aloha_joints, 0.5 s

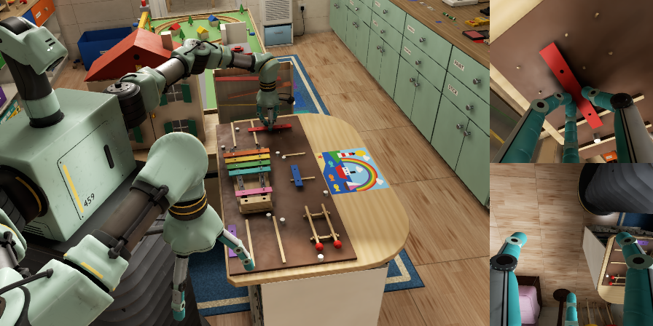R joints 103 36 -77 111 -121 132 121, 427 -148 298, 0 0 -100, 0 100 0, 142, tips 0 -82 147, 71 41 147, -71 41 147. L joints 91 92 -118 55 -97 81 -126, 238 771 31, -1 -1 -100, 45 -89 0, 12, tips 0 27 147, 5 -5 147, -7 -5 146. Torso joints 341. Base. Camera 701 -541 863, -33 74 -59, 93 35 -7
[1.595, 1.605, -2.067, 0.967, -1.691, 1.415, -2.205, 0.09, 0.000, 0.027, 0.147, 0.005, -0.005, 0.147, -0.007, -0.005, 0.146, 1.799, 0.623, -1.351, 1.939, -2.107, 2.304, 2.103, 1.00, 0.000, -0.082, 0.147, 0.071, 0.041, 0.147, -0.071, 0.041, 0.147, 0.341, 0.000, 0.000, 0.000]

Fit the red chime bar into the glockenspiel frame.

[1.587, 1.596, -2.076, 0.942, -1.668, 1.408, -2.224, 0.00, 0.000, 0.018, 0.144, -0.006, 0.003, 0.140, 0.003, 0.002, 0.141, 1.799, 0.622, -1.351, 1.938, -2.107, 2.304, 2.104, 1.00, 0.000, -0.082, 0.147, 0.071, 0.041, 0.147, -0.071, 0.041, 0.147, 0.341, 0.000, 0.000, 0.000]
